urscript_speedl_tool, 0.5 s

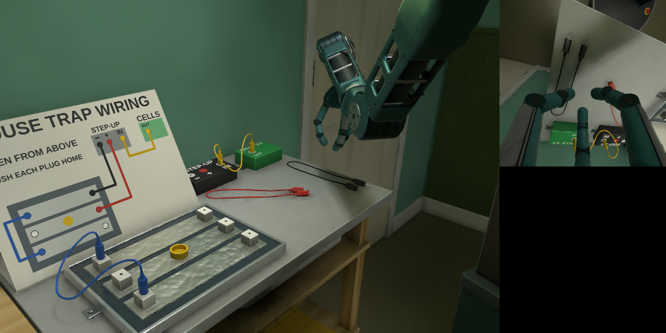R 217 394 1062, -15 99 -7, -82 -16 -55, 31, tips 0 -23 153, 21 12 153, -21 12 153. Camera 510, 0 40 92, 100 0 0

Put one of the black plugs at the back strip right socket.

speedl(in_tool([0.047, -0.029, 0.051, 0.06, 0.84, -0.72]), a=5)
rq_move(202)
set_thumb([0.000, 0.000, 0.000])
set_index([0.000, 0.000, 0.000])
set_middle([0.000, 0.000, 0.000])
